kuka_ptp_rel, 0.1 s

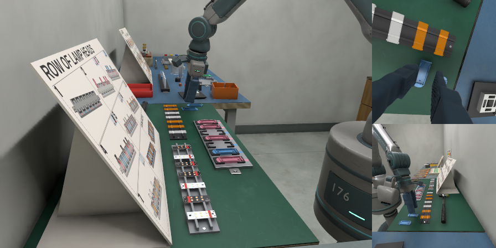R joints 55 35 97 -9 34 148, 374 -535 51, 7 -25 -97, -29 -93 22, 27. Torso joints 76. Base. Camera 783 357 310, -39 -85 -35, -91 40 2

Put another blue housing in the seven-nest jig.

PTP_REL {A1 -0.17, A2 0.75, A3 -0.06, A4 -0.69, A5 -0.53, A6 0.83}
